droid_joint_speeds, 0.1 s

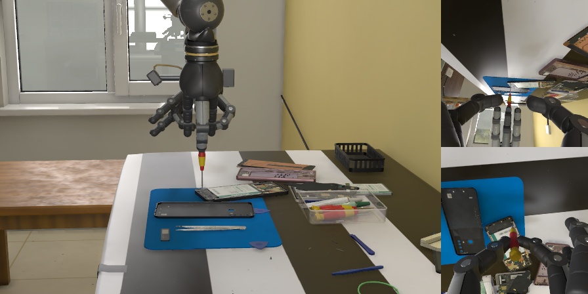R joints 90 -4 -115 106 -62 -8 107, 339 89 800, 0 7 -100, -2 100 7, 6, tips 0 -13 144, 23 78 145, 0 10 146, -23 78 145. L joints 75 80 -119 112 -29 24 -63, 348 263 786, 0 -71 -70, 100 0 0, 29, tips 0 25 129, 23 -102 129, 0 -22 131, -23 -103 129. Torso joints 727. Base. Camera 307 -1061 1051, 6 97 -22, 100 -6 0

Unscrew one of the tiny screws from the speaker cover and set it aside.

[0.22, -0.16, -0.26, -0.15, 0.31, 0.41, -2.15, 1.00, 0.000, 0.000, 0.000, 0.000, 0.000, 0.000, 0.000, 0.000, 0.000, 0.000, 0.000, 0.000, -0.02, -0.02, -0.01, -0.02, 0.03, 0.00, 0.00, 0.77, 0.000, 0.000, 0.000, 0.000, 0.000, 0.000, 0.000, 0.000, 0.000, 0.000, 0.000, 0.000, 0.012, 0.000, 0.000, 0.00]
